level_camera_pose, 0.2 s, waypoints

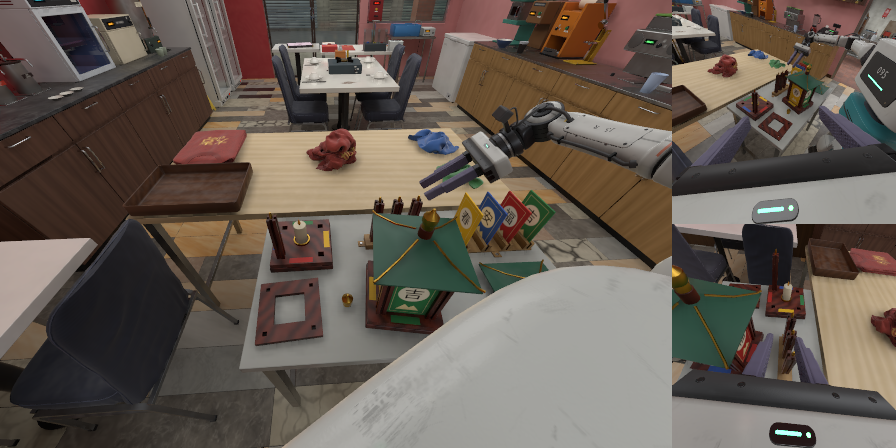R 238 364 492, -75 66 1, 2 1 100, 40. L -383 172 87, 73 44 52, 66 -29 -69, 128. Base. Head -32 45. Camera 608, 0 71 71, 100 0 0
R559591373425566501502501600040 L404543272573544552566471431128 B500500500 E500500

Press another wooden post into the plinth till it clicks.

R567596377423563498498501600040 E501500
